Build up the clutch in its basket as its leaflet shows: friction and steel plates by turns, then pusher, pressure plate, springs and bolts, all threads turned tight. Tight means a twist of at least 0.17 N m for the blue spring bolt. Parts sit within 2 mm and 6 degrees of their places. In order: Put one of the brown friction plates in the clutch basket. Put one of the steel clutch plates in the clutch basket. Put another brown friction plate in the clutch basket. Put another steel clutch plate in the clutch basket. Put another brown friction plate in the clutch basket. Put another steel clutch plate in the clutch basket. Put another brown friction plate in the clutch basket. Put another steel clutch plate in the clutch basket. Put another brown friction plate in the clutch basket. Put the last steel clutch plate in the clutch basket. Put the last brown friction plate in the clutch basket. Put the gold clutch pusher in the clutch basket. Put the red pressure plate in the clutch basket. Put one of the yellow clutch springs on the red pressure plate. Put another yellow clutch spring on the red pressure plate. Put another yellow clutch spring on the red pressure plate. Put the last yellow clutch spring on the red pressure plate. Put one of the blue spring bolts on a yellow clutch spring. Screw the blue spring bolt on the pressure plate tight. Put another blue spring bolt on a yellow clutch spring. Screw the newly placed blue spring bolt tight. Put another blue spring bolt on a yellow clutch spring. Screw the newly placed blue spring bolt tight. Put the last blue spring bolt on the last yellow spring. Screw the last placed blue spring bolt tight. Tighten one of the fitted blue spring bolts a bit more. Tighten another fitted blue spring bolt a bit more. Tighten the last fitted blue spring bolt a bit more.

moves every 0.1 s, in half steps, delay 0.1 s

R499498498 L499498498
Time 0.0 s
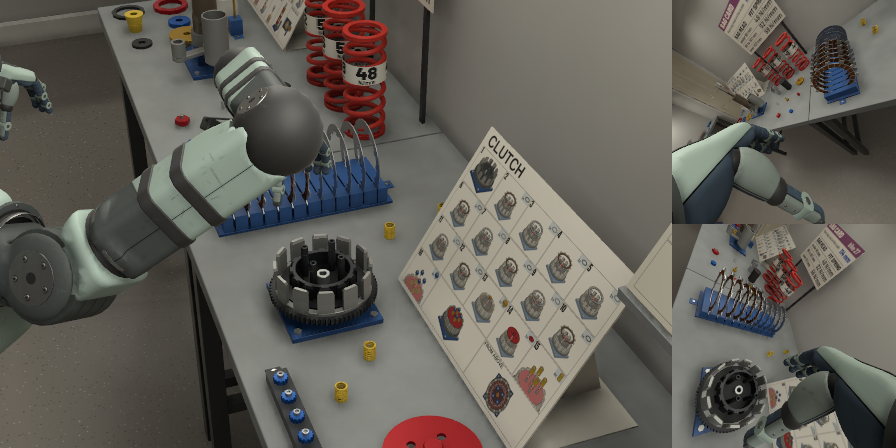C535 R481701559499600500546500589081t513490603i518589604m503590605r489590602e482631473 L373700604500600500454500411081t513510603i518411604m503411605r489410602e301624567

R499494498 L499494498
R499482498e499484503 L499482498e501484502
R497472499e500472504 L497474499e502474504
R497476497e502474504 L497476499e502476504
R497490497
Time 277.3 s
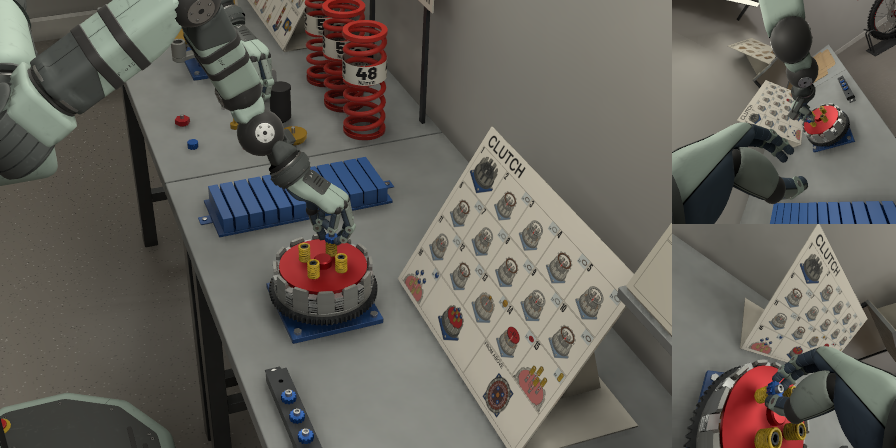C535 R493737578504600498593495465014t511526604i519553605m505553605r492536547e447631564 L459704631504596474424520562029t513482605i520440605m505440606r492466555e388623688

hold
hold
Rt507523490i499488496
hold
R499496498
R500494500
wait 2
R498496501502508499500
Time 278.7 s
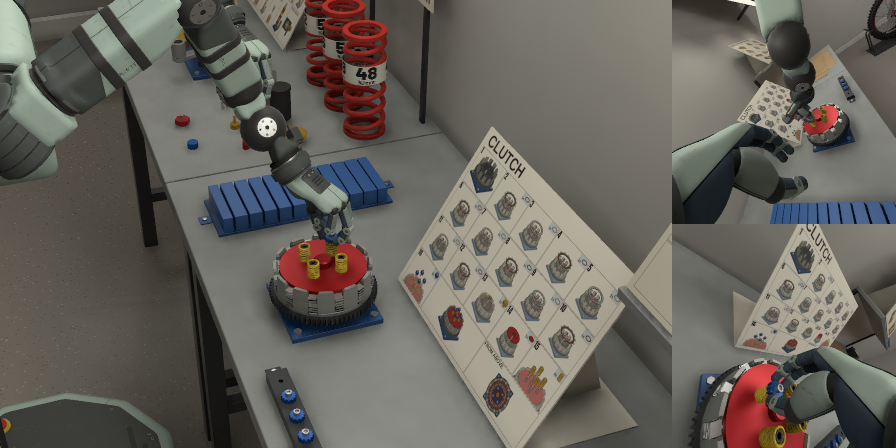C535 R493737578505600498588495452013t511527604i521552605m505553605r492536547e447632567 L459704631504596474424520562029t513482605i520440605m505440606r492466555e388623688

R498496501499516498500
R498496501499514498500
R497496499500514500500t505522491i497490496
R497496499500516500500t505521491
R497496497500516500500t503520492
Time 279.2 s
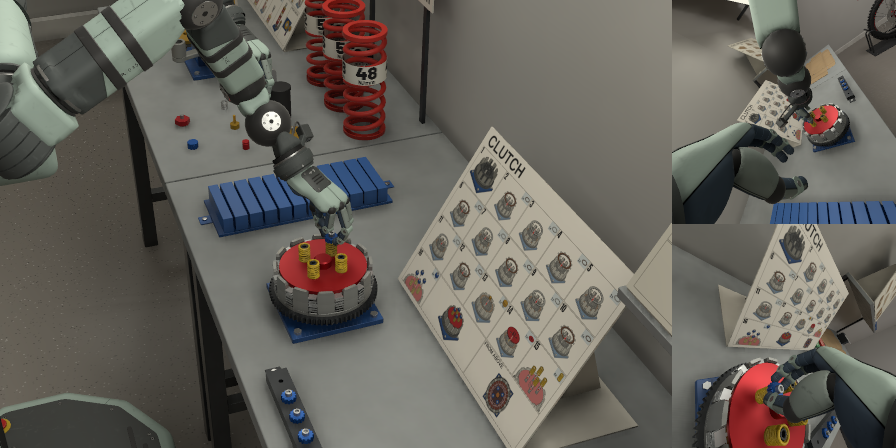C535 R493737579504600497580495441012t516527604i521551605m505554605r492536547e447634570 L459704631504596474424520562029t513482605i520440605m505440606r492466555e388623688

R497496497500514500500t500519492m499486494
R494496496500510500500t496517493i498490496m499485493
Rt494514494i498491497m500487494
Rt493508497i499493498m501488495
Rt493507497
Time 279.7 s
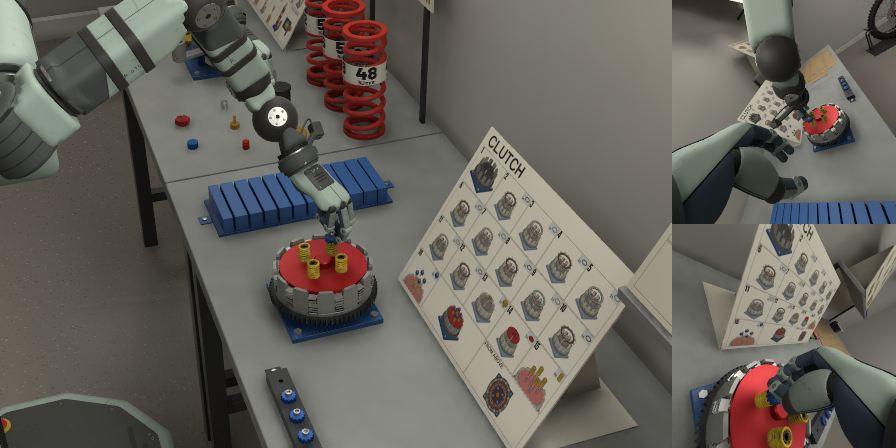C535 R495737579505600497574494433000t523541599i519547603m504551604r492536547e447635571 L459704631504596474424520562029t513482605i520440605m505440606r492466555e387623688

Rt495503499i499493498m500491497
Rt494497501i499497499m500496498r500499502
Rt493485505i500505501m500504500r500499504
Rt492477506i501510501m500510501r500497506
Rt492475506i501510501m500511501r500498506
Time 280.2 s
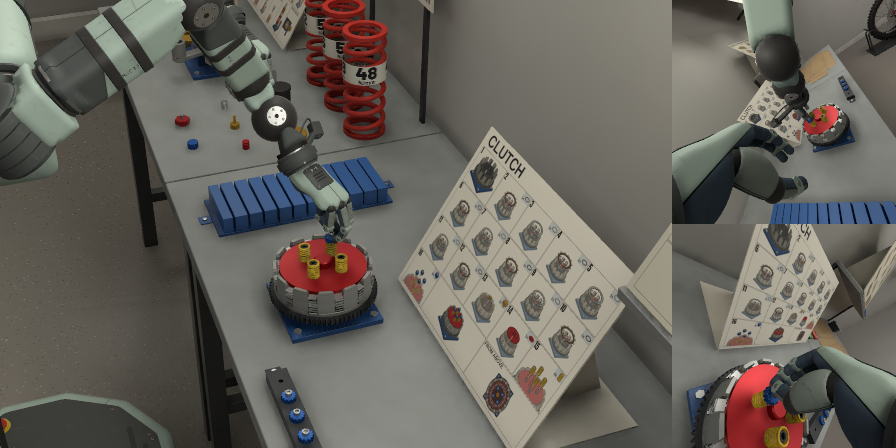C535 R494736578505600497573494432000t520542599i519550605m505550604r492535548e447635571 L459704631504596474424520562029t513482605i520440605m505440606r492466555e388623688

Rt491474505r500500505
Rt491475503m500503500r500501503
Rt493479502
Rt500498500m500499500
Rt502506500
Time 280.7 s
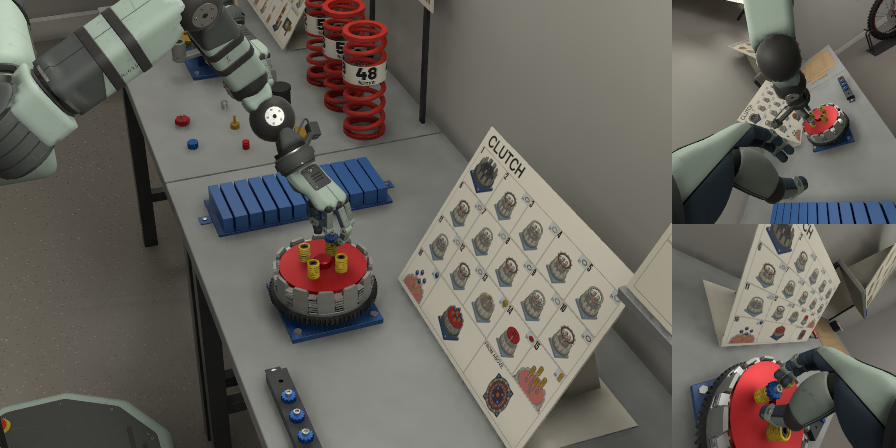C535 R493737579504600497574495433035t510512605i520560606m505560605r492534555e447635571 L459704631504596474424520562029t513482605i520440605m505440606r492466555e388623688

Rt503508500
hold
hold
hold
hold
hold
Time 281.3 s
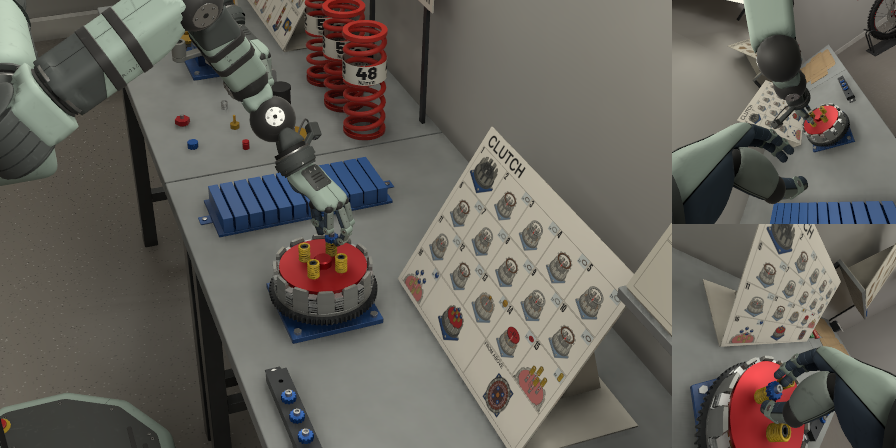C535 R493737579504600497574495433028t512519605i520560606m505559605r492534555e447635571 L459704631504596474424520562029t513482605i520440605m505440606r492466555e388623688

R499500498
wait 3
R498500496500462500500
R498500496500424500500
R496498495500412500500
R496498495500414500500
R498500496501416502500
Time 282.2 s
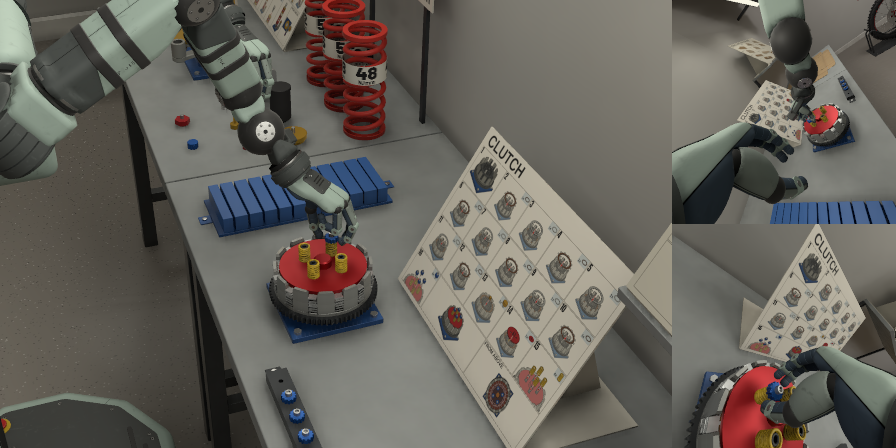C535 R493737578505600498596495472028t512519605i520560606m505559605r492534555e447630563 L459704631504596474424520562029t513482605i520440605m505440606r492466555e388623688

R499500498501420502500
R499498498502448499500
Rt500501500i500498500m500499500
Rt500505500i500494500m500495500
R496500502500500500500
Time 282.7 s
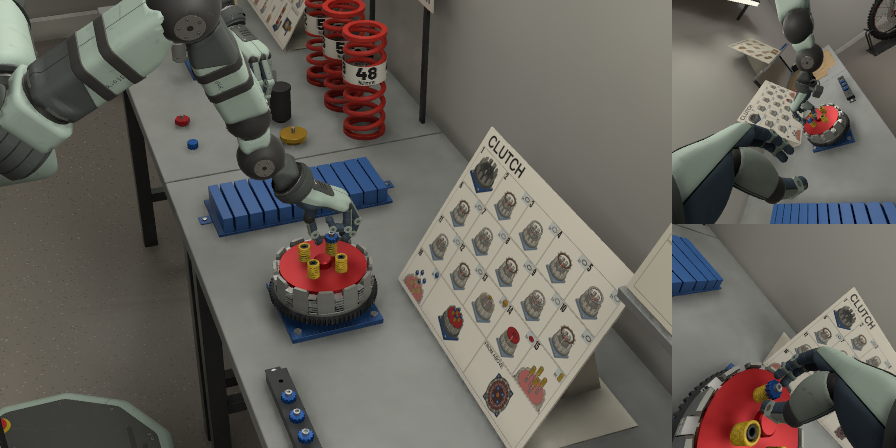C535 R493737578505600502596494527027t512519605i520559606m505559605r492534555e449627545 L459704630504596474424520562029t513482605i520440605m505440606r492466555e388623688

R498500501t500505500i500494500m500495500
Rt500505500i500495500m500495500
Rt500502500i500499500m500495500
Rt501508497i499495498m500497498r500500499
Rt502518494i498490496m499493496r500500497
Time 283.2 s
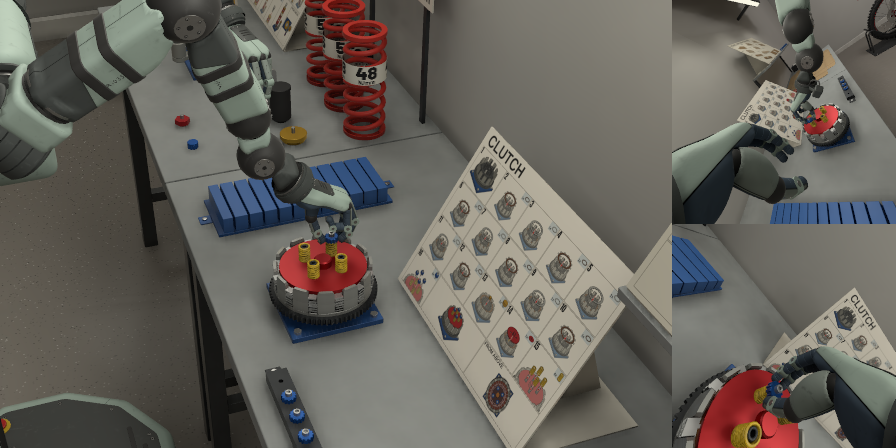C535 R494737578505600502596494527017t513524605i520554606m505553606r492534555e449627545 L459704631504596474424520562029t513482605i520440605m505440606r492466555e388623688

hold
hold
Rm500493497r500500498
R499498498500506500500t501517494r500500498
R499498498500510500500i499490497m500492497r500500498
R499496498500512500500t501518494r500500498
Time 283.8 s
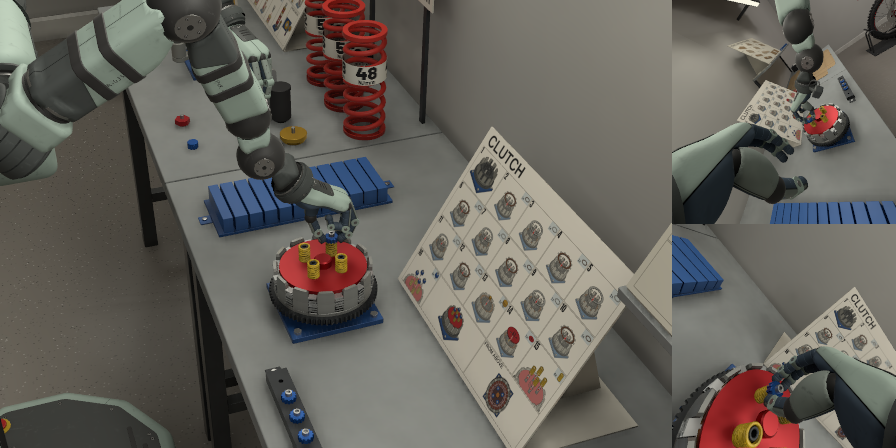C535 R493737578505600502597495525015t513525604i520553605m505553605r492534551e449627545 L459704631504596474424520562029t513482605i520440605m505440606r492466555e388623688

R499496498500514500500t502518493r500500498
R499498498499514498500i498490496m500491496r500500498
R499498498499514498500t503519493i498490496r500501498
R499496498500514500500t503520492i498489496m500490496
R499496498500514500500t504523491i497488496m500489495
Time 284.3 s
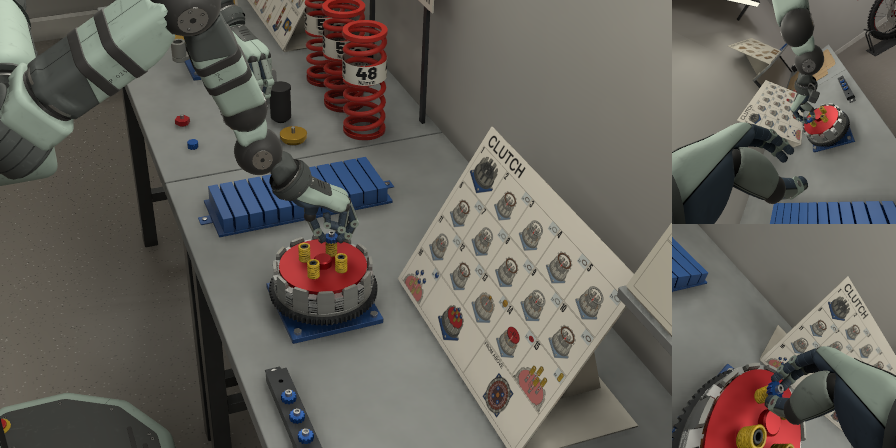C535 R493737578505600501599495513014t511526604i521552605m505553605r492534548e448627550 L459704631504596474424520562029t513482605i520440605m505440606r492466555e388623688

R498498496500514500500r500501499
R497496499500514500500t505523491
R497498499499514498500
R498498496500514500500
R497496497500514500500
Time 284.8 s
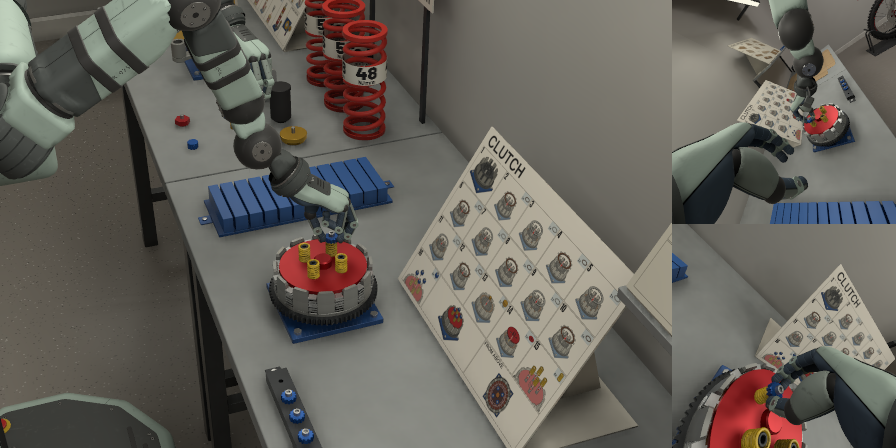C535 R493737578506600500600494499014t510526604i520552605m506553605r492536547e448628556 L459704631504596474424520562029t513482605i520440605m505440606r492466555e388623688

R497498497500514500500t507522491i498489496m499490495
hold
hold
R499496498500504500500t508521492
R499496498500506500500
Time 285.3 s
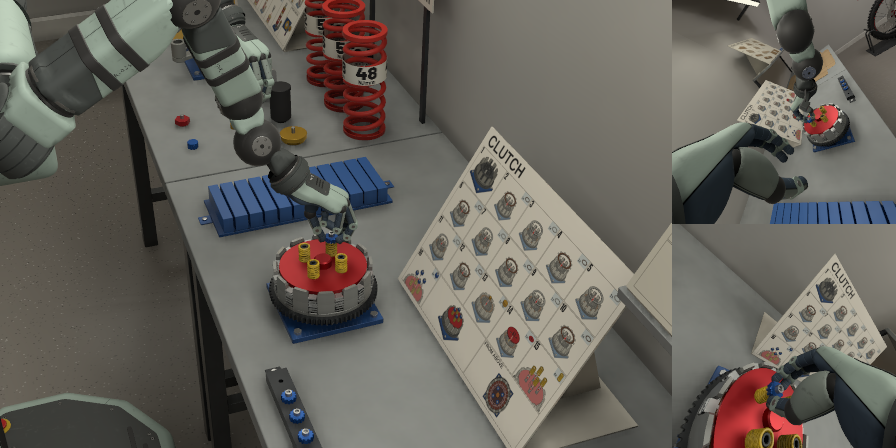C535 R493737578505600500599495491014t510526604i520552605m506553605r492536547e447628557 L459704631504596474424520562029t513482605i520440605m505440606r492466555e388623688

R499498498499508498500t509522491i498488495m499489495
R499498498500508500500
R497496499500508500500
R497496499500508500500
R499498498500506500500
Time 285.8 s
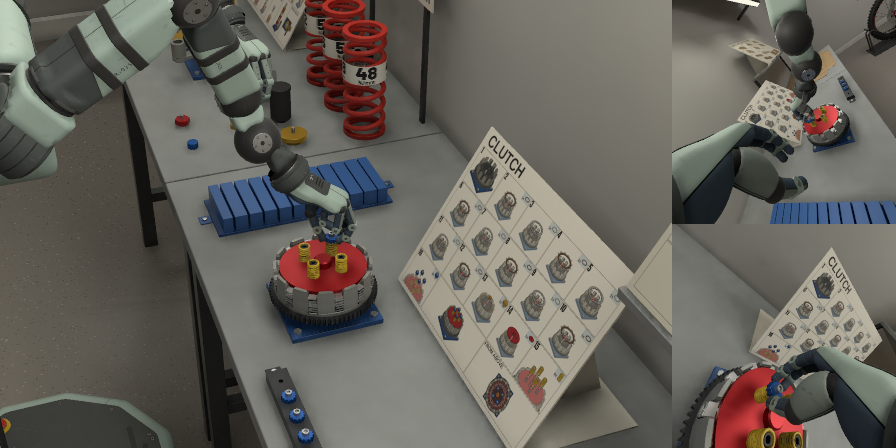C535 R493737578505600499599495485014t510526604i520552605m505552604r492536547e447629560 L459704631504596474424520562029t513482605i520440605m505440606r492466555e388623688

R499496498500506500500
R497496499500508500500t510523491
R497498499502508499500
R497496499502508499500
R497496499500508500500
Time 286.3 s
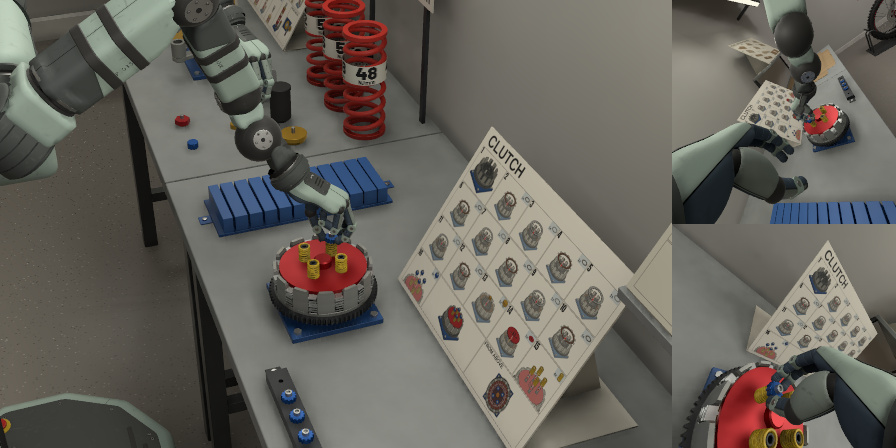C535 R493737578505600499598495479014t510526604i521552605m505552604r492536547e447629561 L459704631504596474424520562029t513482605i520440605m505440606r492466555e388623688

hold
hold
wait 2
Rt510523490i497487495
R497494499
hold
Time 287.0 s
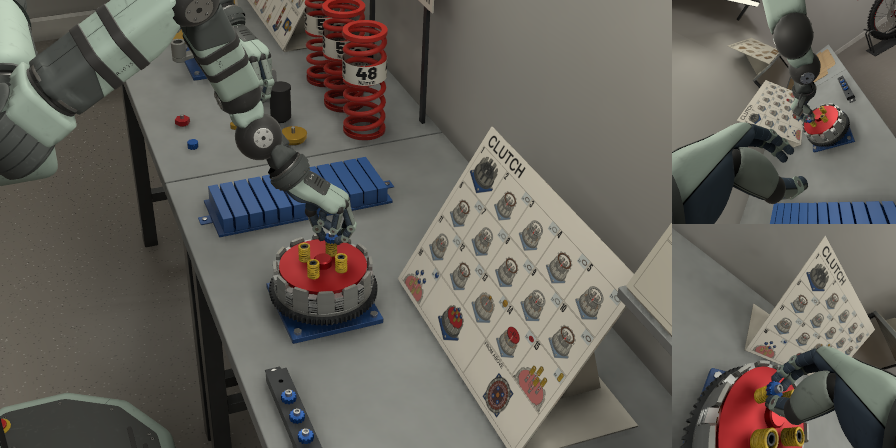C535 R493737578505600499597495476014t511526604i520552605m505552604r492536547e447629562 L459704631504596474424520562029t513482605i520440605m505440606r492466555e388623688

hold
R497496499499504498500
R497496499499506498500t503521491
R497496497500508500500t498518493
R494498496500508500500t492512495i499490496
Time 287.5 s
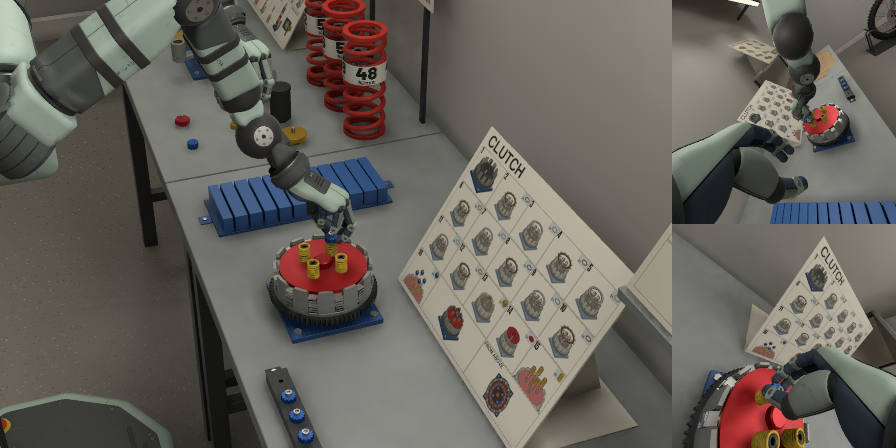C535 R494737579506600499596494474004t524535600i519550604m505552605r492536547e447630563 L459704631504596474424520562029t513482605i520440605m505440606r492466555e387623688

R490502498501506502500t493504499i499492498m500492497
R490502498499506503500t495505499
R490502498499508503500t495504499
R490504498501508502500t495502499i499493497m499493497
R490504498501506502500t494498501i500495498m499495498
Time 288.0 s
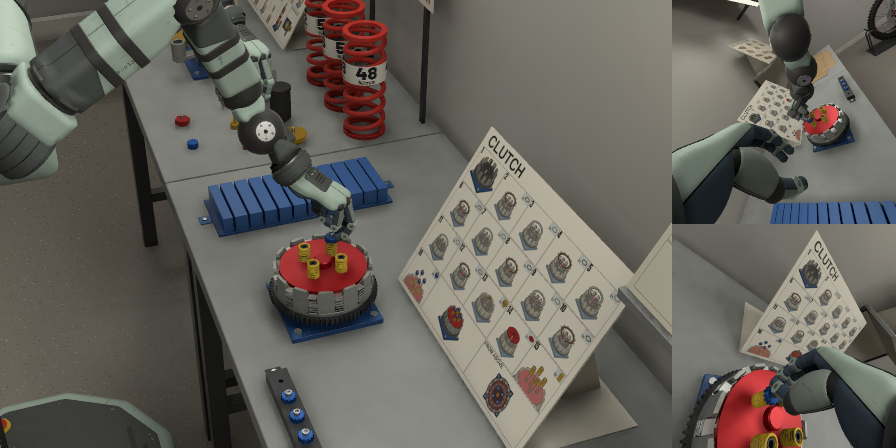C535 R494736579506600499594494466000t520542599i519548605m505550604r492536547e446630564 L459704631504596474424520562029t513482605i520440605m505440606r492466555e388623688

R490504498499506503500t494495503i500497499m500497499
R490504498499508503500t494494503m500498499
R490504498499506503500t494493503i500498499
Rt494491503i500498499m500499499
R490506498501502502500m500499500
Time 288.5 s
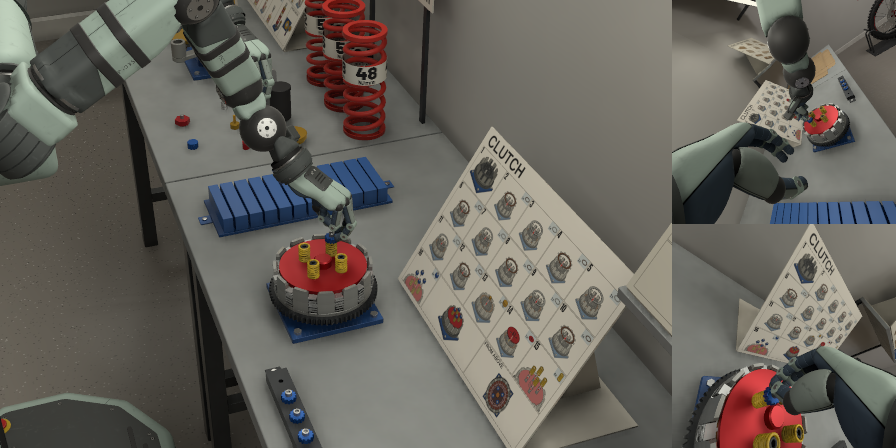C535 R494736579506600498592494461000t520542599i519548605m505550604r492536547e446630565 L459704631504596474424520562029t513482605i520440605m505440606r492466555e388623688

Rt494493503m500498499
Rt494495503i499496499m500497499
Rt494493503i499497499m500498499
Rt494489504i500501500m500501500r500499502
Rt493483505i501506501m500506501r500499504
Rt493478505i501510500m500509501r500500506
Rt492476505i500509500m500508501r500500506
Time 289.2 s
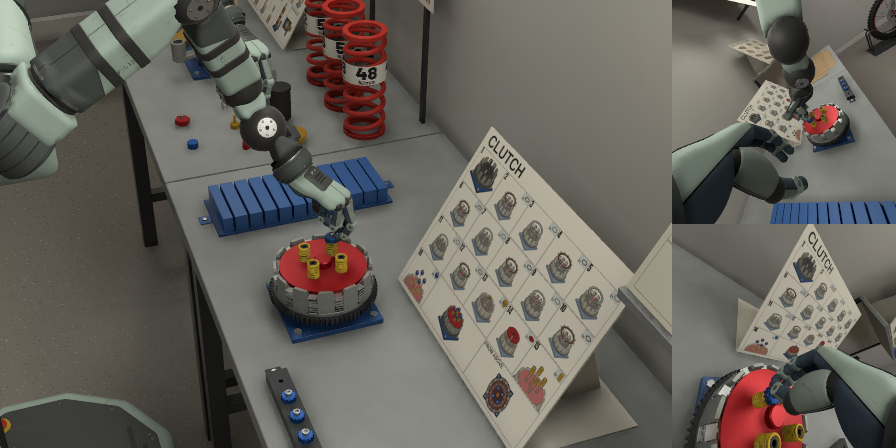C535 R494736579506600499592494460000t520541599i520551605m505551604r492535549e446630566 L459704631504596474424520562029t513482605i520440605m505440606r492466555e388623688

Rt491475505r500499504
Rt492477503r500499503
Rt495485502
Rt501500500
Rt502506500
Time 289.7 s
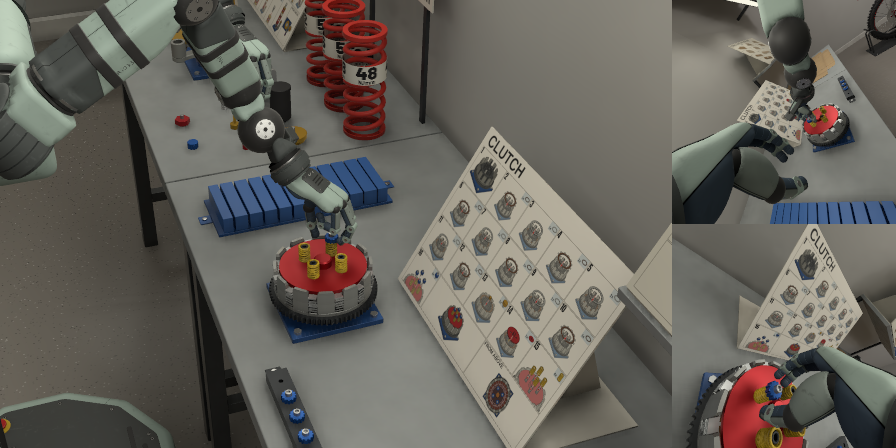C535 R493737578505600498592495460034t510513605i520560605m505559605r492534555e446631566 L459704631504596474424520562029t513482605i520440605m505440606r492466555e388623688

hold
Rt501504500
hold
hold
hold
hold
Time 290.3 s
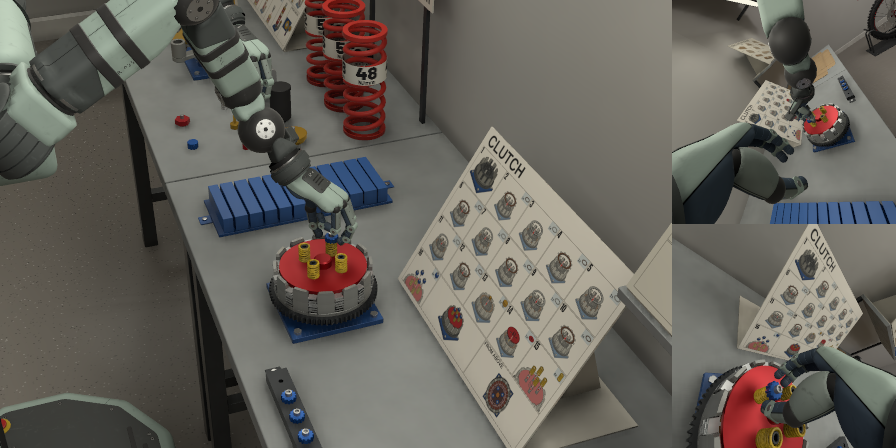C535 R493737578505600498592495460028t512519605i520560605m505559605r492534556e446631566 L459704631504596474424520562029t513482605i520440605m505440606r492466555e388623688

R499500498
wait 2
R497500499
hold
R497500499500484500500
R498500496500456500500
R498498496500436500500
R498498496500432500500
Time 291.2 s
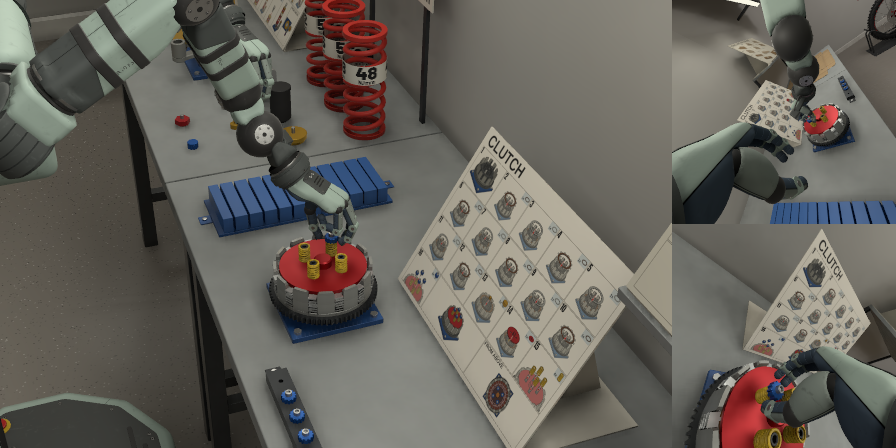C535 R493737578505600499597495476028t512519605i520560605m505559605r492534556e447630562 L459704631504596474424520562029t513482605i520440605m505440606r492466555e388623688

R498498496501448497500e512494432
R499498498501476497500
R500498500500494500500t500504500i500497500m500496500
R498498501t500505500i500494500m500495500
Rt500505500i500493500m500495500
